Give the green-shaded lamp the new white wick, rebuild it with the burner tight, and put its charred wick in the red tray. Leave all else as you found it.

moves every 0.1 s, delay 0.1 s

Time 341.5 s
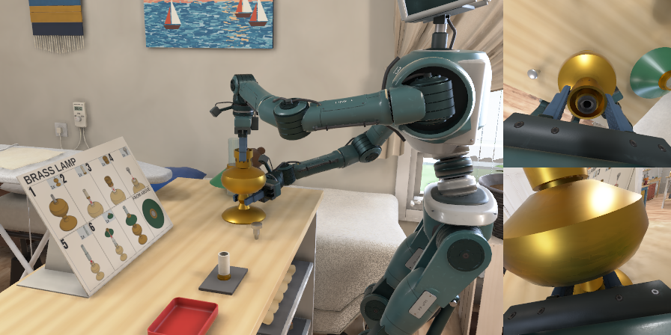C516 R488628612431518430429500571038e597600667 L492596613500600500493500600057e523553546

L501499501501454500500
L501497501501477500500
L501496501
hold
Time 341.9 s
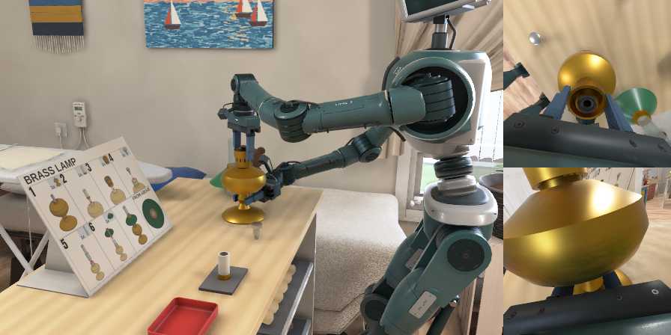C516 R488628612431518430429500571038e597600667 L492596613499600500444500583057e523554546

hold
hold
L500491501
L500482501
L501474500
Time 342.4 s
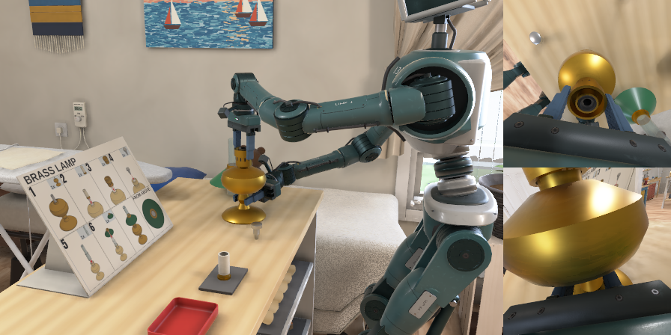C516 R488628612431518430429500571038e597600667 L492593613499600500444500583057e523552547

L501472499e495474499
L500469499e495469499
L499470498500501499500e497472500
L496478491499507499500e497478493
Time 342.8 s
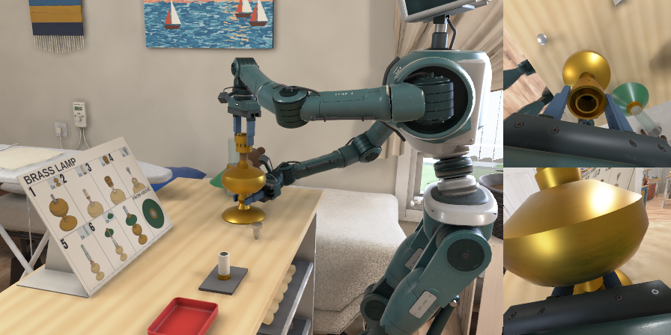C516 R488628612431518430429500571038e597600667 L492583613499600500444499583057e522544546

L493486485499513500500
L491493480500518500500
L491498479500519500500
L491501479500519500500e496496480
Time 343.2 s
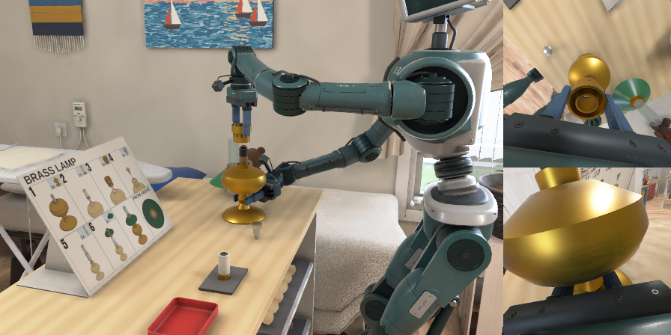C516 R488628612431518430429500571038e597600667 L489576607500600500462500592057e520538540

L491502479500519500500e496494480
L491502479500519500500e497495479
L490503479500519500500e498500480
L491506479500519500500
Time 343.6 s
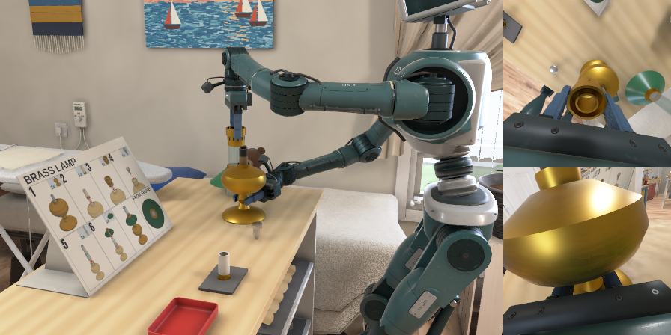C516 R488628612431518430429500571038e597600667 L486577599500600500485500599057e519537533

L491510479500519500500
L491514479499520500500
L490520479500520500500
L491531480500518500500
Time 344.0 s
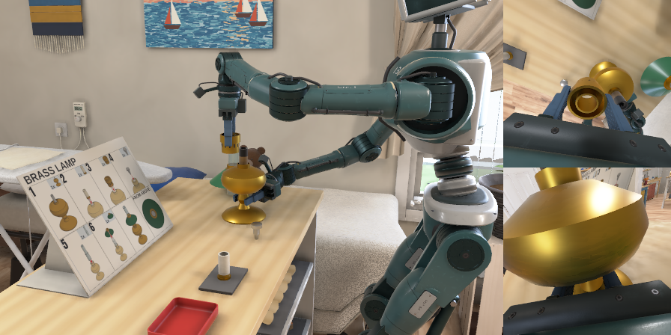C516 R488628612431518430429500571038e597600667 L482581590500600500513500599057e518539526

L491541480500517500500
L492548483500516500500
L492551485500515501500
L493554484500515501500
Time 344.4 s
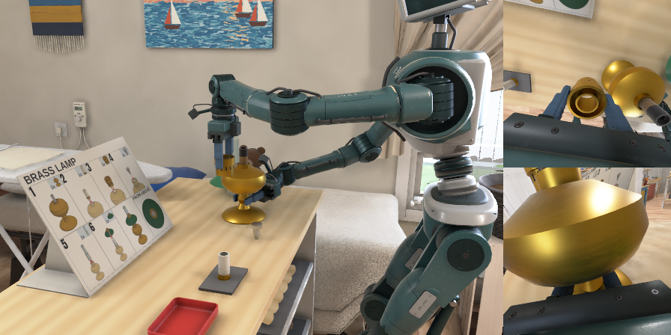C516 R488628612431518430429500571038e597600667 L478596582500600500538500593057e518546519

L493553484500514500500
L494549487500512500500
L495546489500510500500
L497538494500507501500
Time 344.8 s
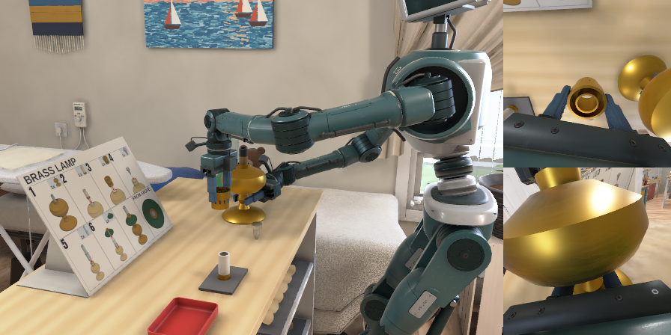C516 R488628612431518430429500571038e597600667 L476621575500600500557500582057e520558516

L498532497
L499526499
L500520499500500500500
L500511500
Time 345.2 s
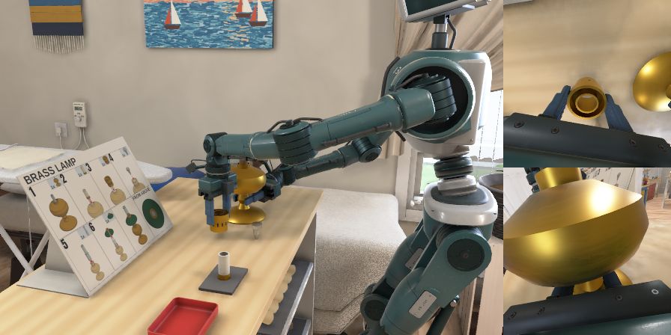C516 R488628612431518430429500571038e597600667 L475634574500600500560500580057e522563518

hold
hold
hold
L499500500
L499501500
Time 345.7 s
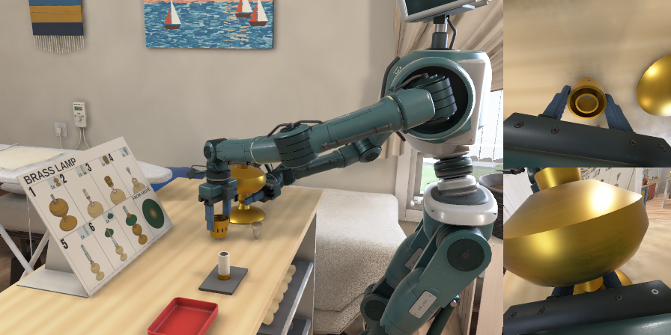C516 R488628612431518430429500571038e597600667 L475636574500600500561500579057e522563518

L500502500
L500503500
L500504500
L500504500
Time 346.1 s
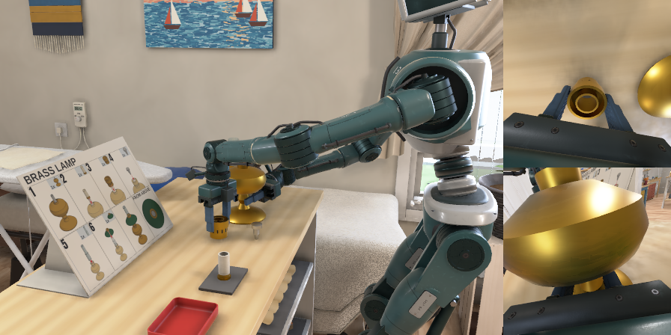C516 R488628612431518430429500571038e597600667 L475637574500600500561500580057e522563519

L500504500
L500505500
L500500500
hold
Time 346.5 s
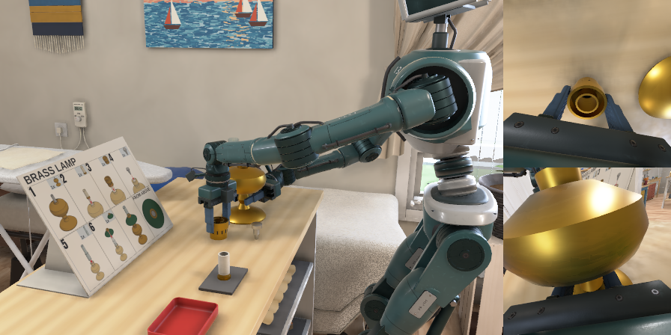C516 R488628612431518430429500571038e597600667 L475637574500600500561500579057e522564519

hold
hold
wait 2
L500500500500500500521
hold
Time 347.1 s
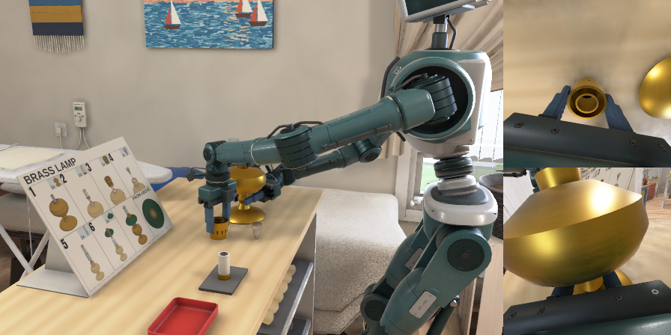C516 R488628612431518430429500571038e597600667 L475637574500600500561500580057e522564519

hold
hold
hold
hold
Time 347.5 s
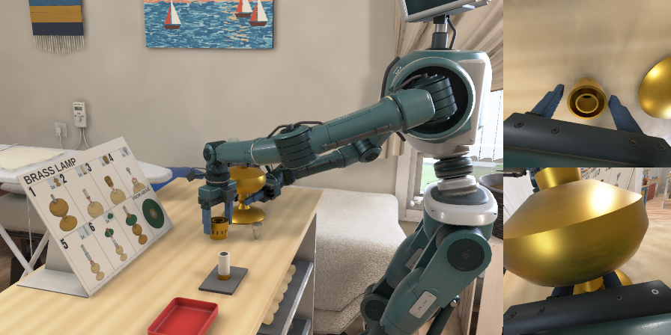C516 R488628612431518430429500571038e597600667 L475637574500600500561500580078e522564519

L500497500
L500490500
L500479500
L500467500
L501459501501501501497
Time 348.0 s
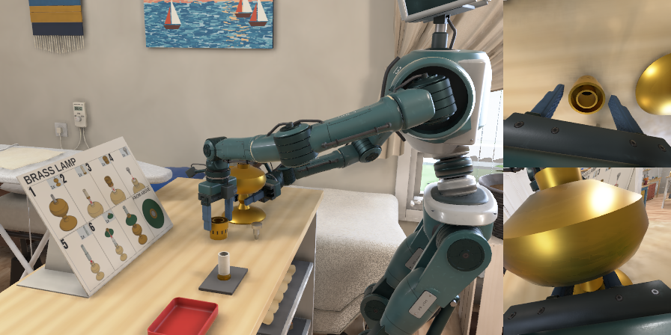C516 R488628612431518430429500571038e597600667 L475633574500600500561500580078e522562518

L503453505503502502500
L505451508504504504493
L506450512506506507500
L507451515508507508494
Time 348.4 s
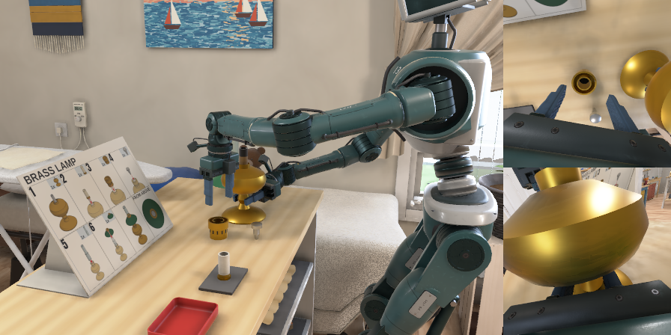C516 R488628612431518430429500571038e597600667 L476614576496600504563500578069e520554512

L508451517509508509500
L510453520509508509494
L513458524510509509500
L517465530511509510496
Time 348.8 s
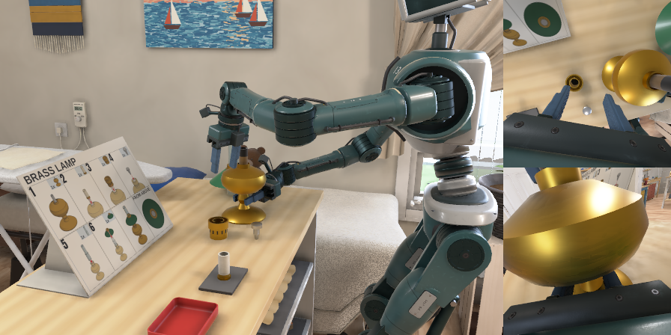C516 R488628612431518430429500571038e597600667 L479594583484597517571500570057e520547507

L521477535511509510500
L524487540511509509500
L525497540510508507500
L522502535509506506497
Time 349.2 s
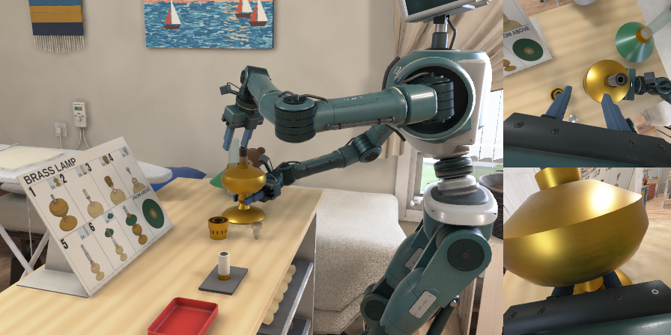C516 R488628612431518430429500571038e597600667 L488583599474589536581500559053e520547508

L517503526507504505500
L510502516504503503500
hold
hold
